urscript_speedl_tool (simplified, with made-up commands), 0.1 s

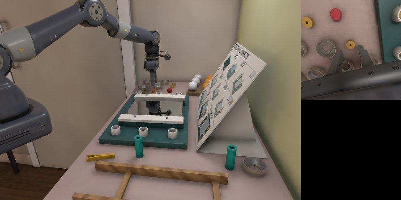R 3 317 1036, 1 100 -1, -20 0 -98, 37. Base. Camera 375, -2 37 93, 100 5 0

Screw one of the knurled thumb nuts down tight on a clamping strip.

speedl(in_tool([0.000, 0.000, 0.105, 0.00, 0.00, 0.00]), a=5)
rq_move(169)
set_base([0.000, 0.000, 0.00])
